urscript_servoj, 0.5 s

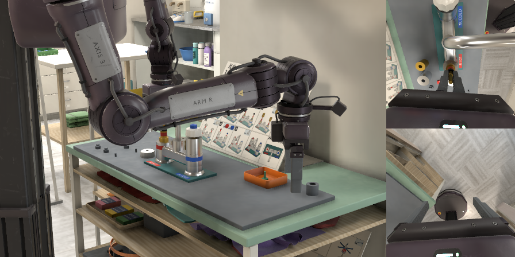R joints 12 -5 -26 87 7 -100 19, 477 -37 178, 0 0 -100, 0 -100 0, 110. L joints -22 109 -59 102 -8 5 -140, 160 564 138, 0 0 -100, -86 -51 0, 11. Torso joints 931. Base. Camera 335 -1282 608, -5 97 -25, 100 4 -2
servoj([0.2142, -0.0819, -0.4591, 1.5185, 0.1285, -1.7470, 0.3386]) # right
rq_move(0) # right
servoj([-0.3759, 1.8944, -1.0280, 1.7775, -0.1396, 0.0956, -2.4476]) # left
rq_move(230) # left
set_torso([0.931])
set_base([0.000, 0.000, 0.0000])

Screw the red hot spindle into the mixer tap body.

servoj([-0.4211, 1.9033, -0.9972, 1.7793, -0.1258, 0.0965, -2.7009]) # left
rq_move(204) # left
set_base([0.000, 0.000, -0.0002])
